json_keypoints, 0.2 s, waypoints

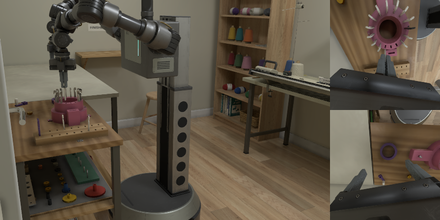R 457 -329 219, 0 0 -100, -24 97 0, 110. L 502 59 185, 0 1 -100, -91 41 0, 3. Base. Camera 807 1631 531, -45 -85 -29, -88 47 2
{"right": {"points": [457.1, -328.9, 339.4, 472.7, -392.3, 219.6, 442.1, -266.0, 219.3]}, "left": {"points": [501.3, 57.7, 305.1, 491.0, 63.2, 185.1, 512.1, 53.8, 185.1]}, "base": [0.0, 0.0, 0.000]}

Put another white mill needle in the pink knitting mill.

{"right": {"points": [457.6, -328.1, 339.5, 473.1, -391.5, 219.7, 442.6, -265.1, 219.4]}, "left": {"points": [499.1, 53.0, 298.6, 490.1, 57.3, 178.6, 508.3, 49.1, 178.6]}, "base": [0.2, 0.0, 0.000]}
